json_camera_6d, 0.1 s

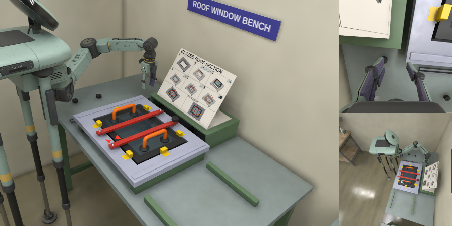R -126 -168 1750, -9 84 53, -71 31 -62, 55. Base. Camera 953, 8 -84 -53
{"arm": {"position": [-0.126, -0.168, 1.750], "rotation": [0.694, 0.433, -0.575, -0.714, 0.315, -0.625], "gripper": 0.055}, "base": [0.000, 0.000, 0.000]}

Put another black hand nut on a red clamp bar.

{"arm": {"position": [-0.124, -0.158, 1.796], "rotation": [0.764, 0.395, -0.510, -0.639, 0.360, -0.680], "gripper": 0.055}, "base": [0.000, 0.000, 0.000]}
